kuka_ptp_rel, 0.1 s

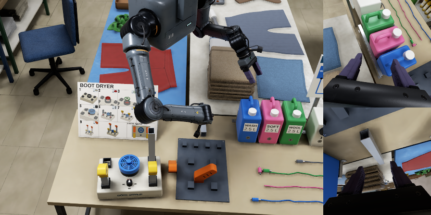R joints 49 35 -94 95 -50 6 19, 271 -26 986, -38 56 -74, -86 -51 5, 62. L joints -21 21 0 139 -36 -77 -123, 391 251 1156, 62 6 -79, 8 -100 -1, 70. Torso joints 679. Base. Camera 1002 -1203 2383, -47 55 -69, 76 65 0

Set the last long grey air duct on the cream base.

R: PTP_REL {A1 0.83, A2 -3.03, A3 -2.37, A4 -4.95, A5 0.09, A6 1.98, A7 -2.87}
L: PTP_REL {A1 0.00, A2 -0.01, A3 -0.05, A4 0.01, A5 0.00, A6 -0.03, A7 0.03}
